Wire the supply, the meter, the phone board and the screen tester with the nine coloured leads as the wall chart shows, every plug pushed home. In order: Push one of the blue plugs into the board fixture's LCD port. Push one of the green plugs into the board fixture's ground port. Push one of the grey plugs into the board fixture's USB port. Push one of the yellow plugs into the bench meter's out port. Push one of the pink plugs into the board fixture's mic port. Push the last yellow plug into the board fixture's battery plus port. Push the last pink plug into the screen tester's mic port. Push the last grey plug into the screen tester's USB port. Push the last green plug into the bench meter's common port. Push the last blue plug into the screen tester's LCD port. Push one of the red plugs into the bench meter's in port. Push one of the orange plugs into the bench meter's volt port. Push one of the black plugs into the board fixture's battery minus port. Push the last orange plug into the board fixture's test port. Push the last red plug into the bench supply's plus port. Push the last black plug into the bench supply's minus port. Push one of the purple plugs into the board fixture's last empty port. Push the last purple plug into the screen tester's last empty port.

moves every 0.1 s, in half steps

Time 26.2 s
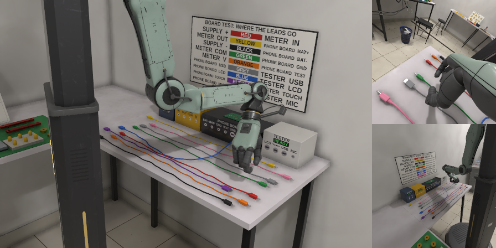C522 R560648527516599495445505416019t522530629i523583630m508553590r487549579e487579521

R500516489498516505500
R499508494499508503500
R501504497
hold
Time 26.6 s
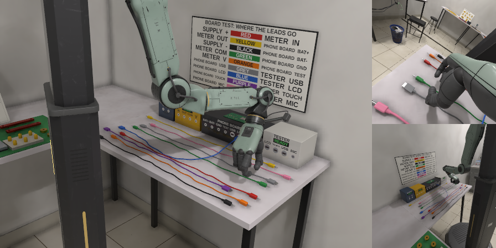C522 R560651525513599493439503421019t522530629i523583630m508553590r487549579e491579522

R501500502500500500500
hold
hold
R511512491500508504500t500502500i500498500
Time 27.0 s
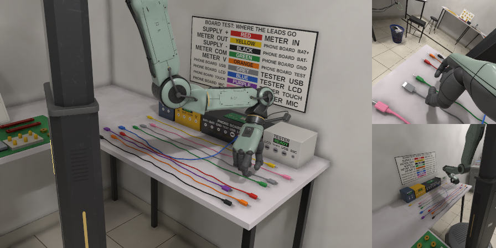C522 R560651525513599493439503421019t522530629i523583630m508553590r487549579e491578522

R521524484501518508500t500505500i501495500
R522530486503520507500
R516528491503518507500i501495500
R508520494502510505500i500495500
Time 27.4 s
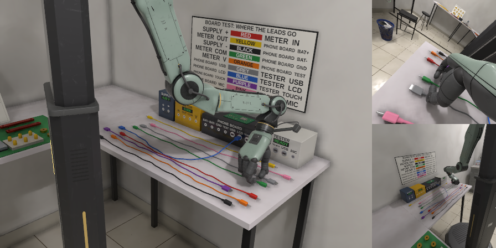C522 R564657522507600493429500430011t523534629i524577630m508553590r487549579e502575524

R501512497501504502500t500502500
R498508501t500502499i500495500
Rt500503499i501495500
R500502500t500503500i501495500
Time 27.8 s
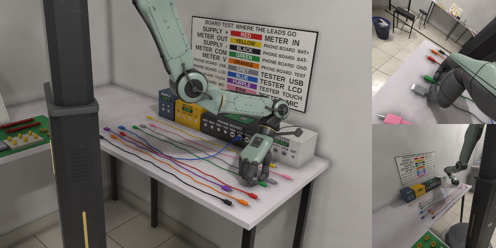C522 R564659522506600493427499431006t523537628i524571630m508553590r487549579e504574524

R500502500t500503500i501495500
Rt499503500i500495500
Rt500504500i500495500
Rt500504500i500495500
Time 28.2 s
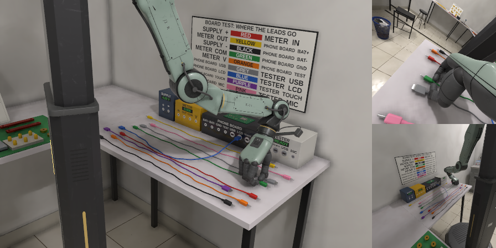C522 R564659522506600493427500431000t522541628i525565630m508553590r487549579e504574524

Rt500504500i501496500
Rt500501500i500499500
Rt501504498i501496498m500500498r500500499
Rt501507497i501493496m500499496r500500496
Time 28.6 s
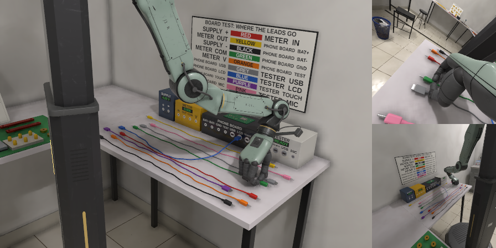C522 R564659522506600493427500431000t522542629i525563631m508553589r487549579e504574524

R502496499t501508497
R502488499500498500500i501493496m500500496r500500496
R502480499499492498500t500506497i501495497m500500496r500500497
R498474501500486496500t500504498i501496498m500500496r500500497
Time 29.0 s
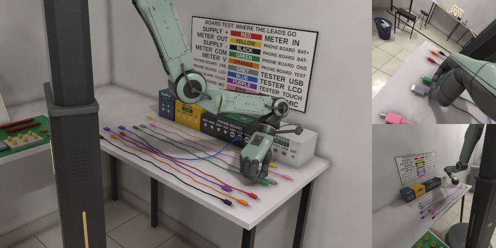C522 R565657522506600494429500429000t522544629i525562631m508553584r487549574e502575524

R497468503499478494500m500500497r500501497
R493462510499470492500
R487456521500462489500
R481452535500456489500m500500501r500500501
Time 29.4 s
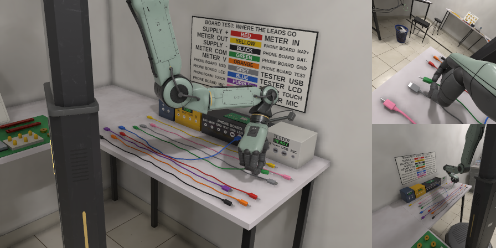C522 R564648525514599496447504415000t522543629i525563631m508553581r487550571e490579522

R473456552500452489500
R464462567498452490500
R456470583497452493500
R449476597498452496500
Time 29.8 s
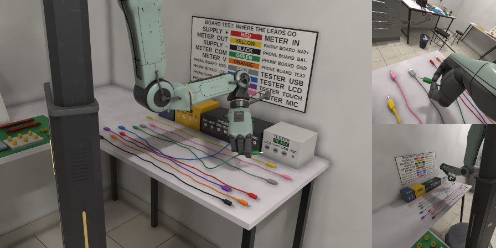C522 R556639539521598501481505402000t522543629i525563631m508553582r487550572e477581519

R447484603498454496500
R447492601498456496500
R446498603499456498500
R445502606497456499500
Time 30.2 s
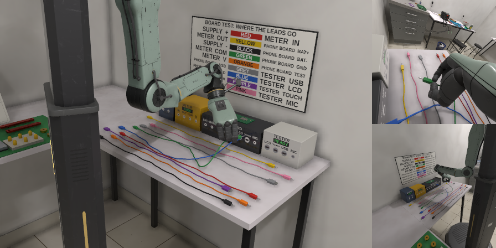C522 R544637562523597506515503401000t522543629i525563631m508553582r487550572e473581518

R445512608499456498500
R446522605501454497500
R451528590501460497500
R459532575501466497500
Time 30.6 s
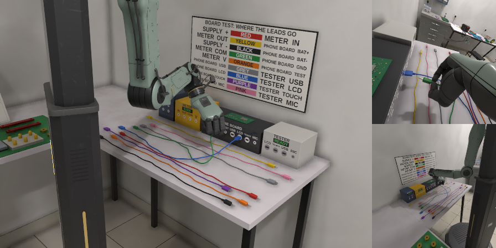C522 R533641584523597511546499411000t522543629i525563631m508553582r487550572e472581522

R469532558502472499500
R478530543503480501500
R484524529503486501500
R489516520503490501500
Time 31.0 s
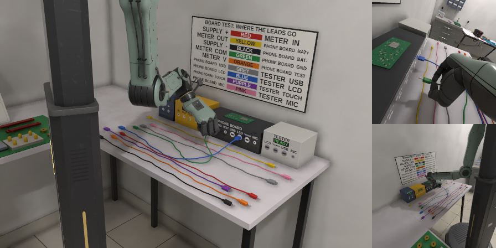C522 R527647594522596515559499419000t522543629i525563631m508553582r487550572e472581525

R494510511
R498504505502498499500
hold
R500500500
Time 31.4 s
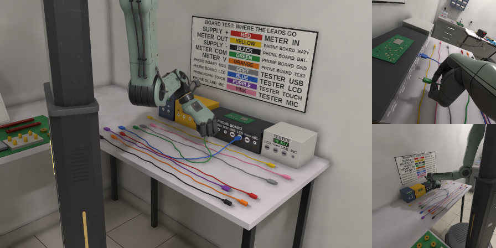C522 R527648596522596517561500421000t522543629i525563631m508553582r487550572e472580526

hold
hold
R506502508495502509500
R511502515489504516500
R514502518488504516500
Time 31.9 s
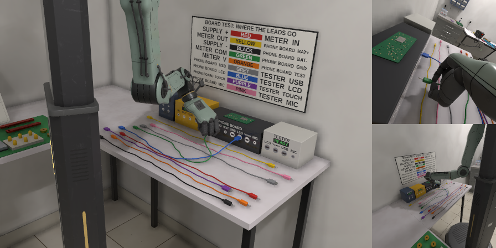C522 R528649597515598512560500420000t522543629i525563631m508553582r487550572e474580530

R514502516489504514500
R510500513
R509500509499502503500
R507500506
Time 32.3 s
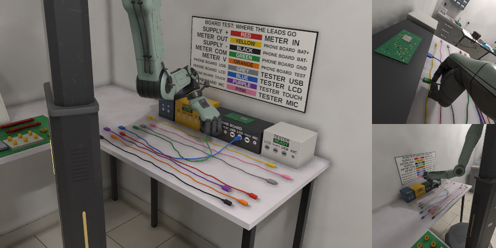C522 R530649600510599508558500419000t522543629i525563631m508553582r487550572e477578537

R506498508
R507498510
R509498511
R510498513
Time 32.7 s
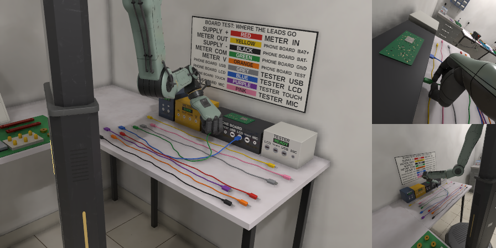C522 R531649602510599507558500419000t521544628i525563631m508553582r487550572e478577539

R511498515
R511498515
R512496517t502505498i501494497m500500499r500500499
R513496518t502506498m500501498r500501498
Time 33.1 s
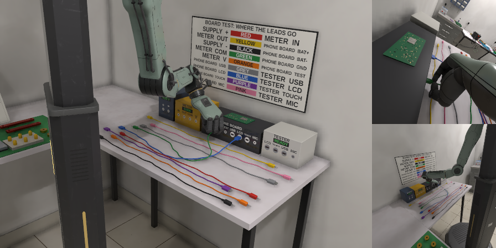C522 R532649603510599507558500419000t521544628i525563631m508553581r487550572e478577541

R513496520
R511498515500498500500t502507497i501492495m500501497r500501498
hold
Ri502491495m500500497r500501498
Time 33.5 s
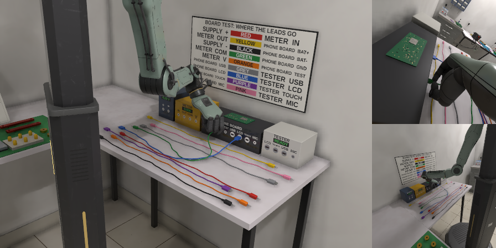C522 R533649603510599507559500419000t520545629i525564631m509554578r487551569e479576542

hold
R509498511
R505498506t502502499i500497497m500500502r500499502
R500500500500500500500t502493501i499510499m500499508r500497507
R498500495t502487501i498518499r500499508
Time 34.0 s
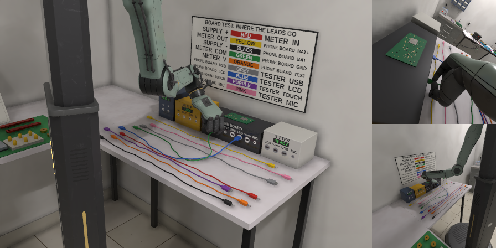C522 R533649603510599507559500419000t521544629i525565630m509553580r487550571e479577542

R496496491t502486501i498518500r500499507
R494474487t501489501i499510500m499500506r500499505
R498452477501504502500t500496499
R517446446503518501500
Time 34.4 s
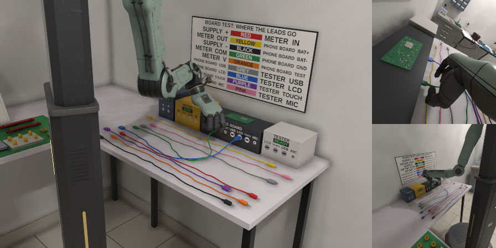C522 R532643600509599507558501418019t523529630i523583630m508552588r487548579e478578538

R539450417504532500500
R553472397507540501500
R562492389507542501500
R566500387508540499500
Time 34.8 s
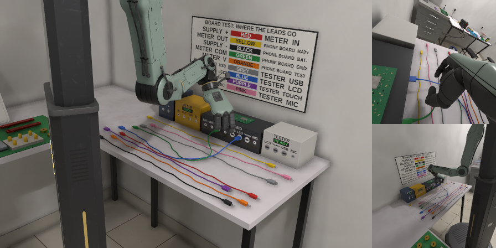C522 R543636579511599510533506406019t523530629i523583630m508553589r487548580e478580528

R565502390511538495500
R565502390512538492500
R563506391510538493500
R558516395505540496500
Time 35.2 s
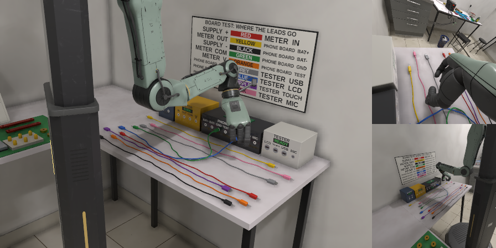C522 R557637556517597516506515401019t523530629i523583630m508553589r487548580e477581520

R554524406501546497500
R544530423496548502500
R532534440491548509500
R521532458489548514500
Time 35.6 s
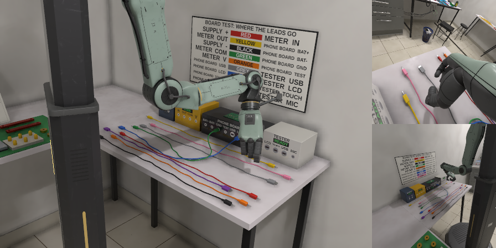C522 R567643538519598508471514405019t523530629i523583630m508553589r487548580e486579522

R512526473490546517500
R506522480492540517500
R506520484495532513500
R505516487496522511500
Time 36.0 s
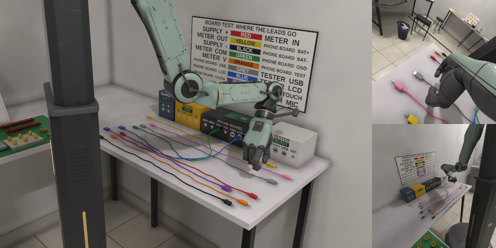C522 R569649533508600499443503418019t523530629i523583630m508553589r487548580e501575527

R504510489499514507500
R502506495500508504500
R501502497
hold
